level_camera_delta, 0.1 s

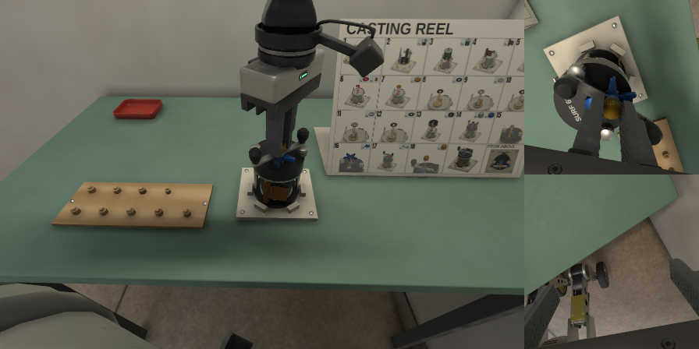R 465 128 121, 0 100 0, 93 0 -37, 110. L 27 205 270, 0 100 0, -60 0 -80, 17. Base. Head 22 45. Camera 1203, 0 71 70, 100 0 0

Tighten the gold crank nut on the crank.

R500500500 L500500500500500500483 B500500500
